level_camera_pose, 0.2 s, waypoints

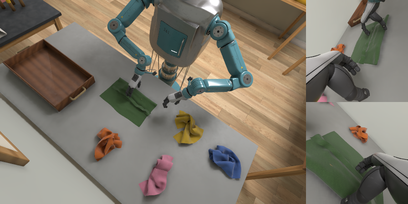R -13 949 593, -2 100 -2, -60 -3 -80, 82, tips 15 -2 124, 21 95 126, 4 95 126. L 219 891 477, 0 100 -1, 97 0 24, 50, tips 15 -14 124, 21 -79 125, 4 -79 125. Base. Camera 1792, 10 87 48, 99 -12 0
R497737398498600498440497420082t500500500i500500500m500500500 L555723369500600499597500524050t500500500i500500500m500500500 B500500500

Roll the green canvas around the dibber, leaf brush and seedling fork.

R497738398498600497440497420081 L555723370501600500597499523050
